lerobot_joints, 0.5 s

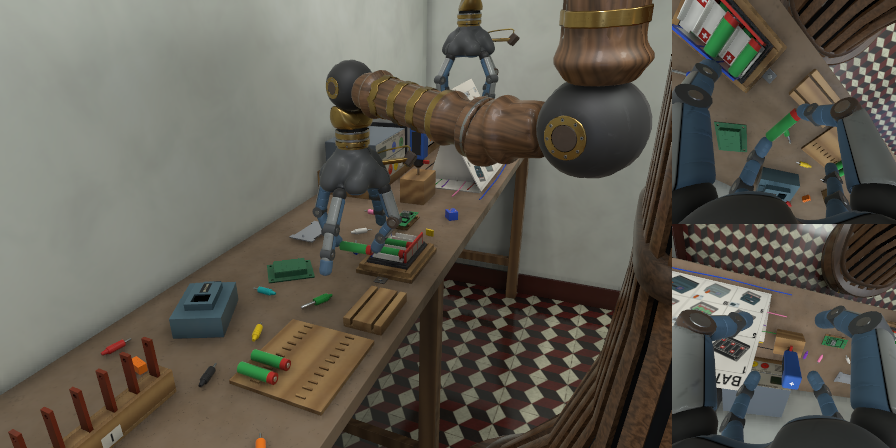R joints 101 77 -120 118 63 -71 -34, 398 -549 278, 0 0 -100, 53 85 0, 121, tips 0 -70 179, 70 0 179, 0 70 179, -70 0 179. L joints 3 -8 -29 104 -4 -98 25, 434 44 113, 0 1 -100, -100 -1 0, 59, tips 0 39 179, 116 0 177, 0 -40 179, -119 0 176. Torso joints 634. Base. Camera 34 820 513, 46 -80 -39, -88 -47 -5
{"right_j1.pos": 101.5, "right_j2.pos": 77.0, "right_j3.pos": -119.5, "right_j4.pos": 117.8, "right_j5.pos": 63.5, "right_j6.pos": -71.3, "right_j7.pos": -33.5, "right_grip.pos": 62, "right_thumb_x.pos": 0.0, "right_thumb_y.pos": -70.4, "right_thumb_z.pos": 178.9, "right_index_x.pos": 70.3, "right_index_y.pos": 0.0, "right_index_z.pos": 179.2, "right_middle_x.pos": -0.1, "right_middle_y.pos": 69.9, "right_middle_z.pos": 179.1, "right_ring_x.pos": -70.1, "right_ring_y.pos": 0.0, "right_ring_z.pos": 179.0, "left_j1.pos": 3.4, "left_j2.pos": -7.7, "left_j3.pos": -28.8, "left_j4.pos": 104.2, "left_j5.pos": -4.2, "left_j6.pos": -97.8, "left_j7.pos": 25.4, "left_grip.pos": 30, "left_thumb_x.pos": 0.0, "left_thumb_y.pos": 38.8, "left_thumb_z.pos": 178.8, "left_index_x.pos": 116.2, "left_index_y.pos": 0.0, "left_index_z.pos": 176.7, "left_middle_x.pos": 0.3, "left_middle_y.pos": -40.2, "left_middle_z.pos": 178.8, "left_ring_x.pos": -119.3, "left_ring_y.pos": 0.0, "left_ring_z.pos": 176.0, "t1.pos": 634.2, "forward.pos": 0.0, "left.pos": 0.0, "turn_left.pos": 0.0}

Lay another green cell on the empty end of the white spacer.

{"right_j1.pos": 101.5, "right_j2.pos": 77.0, "right_j3.pos": -119.5, "right_j4.pos": 117.8, "right_j5.pos": 63.4, "right_j6.pos": -71.3, "right_j7.pos": -33.5, "right_grip.pos": 62, "right_thumb_x.pos": 0.0, "right_thumb_y.pos": -70.9, "right_thumb_z.pos": 178.4, "right_index_x.pos": 70.2, "right_index_y.pos": 0.0, "right_index_z.pos": 179.3, "right_middle_x.pos": -0.1, "right_middle_y.pos": 70.2, "right_middle_z.pos": 179.1, "right_ring_x.pos": -69.8, "right_ring_y.pos": 0.0, "right_ring_z.pos": 178.6, "left_j1.pos": -4.5, "left_j2.pos": 1.2, "left_j3.pos": -39.0, "left_j4.pos": 95.9, "left_j5.pos": 0.8, "left_j6.pos": -96.9, "left_j7.pos": 44.2, "left_grip.pos": 23, "left_thumb_x.pos": 0.0, "left_thumb_y.pos": 30.9, "left_thumb_z.pos": 176.0, "left_index_x.pos": 116.3, "left_index_y.pos": 0.0, "left_index_z.pos": 176.7, "left_middle_x.pos": 0.3, "left_middle_y.pos": -28.9, "left_middle_z.pos": 175.1, "left_ring_x.pos": -119.5, "left_ring_y.pos": 0.0, "left_ring_z.pos": 175.9, "t1.pos": 634.2, "forward.pos": 0.1, "left.pos": -0.1, "turn_left.pos": 0.0}
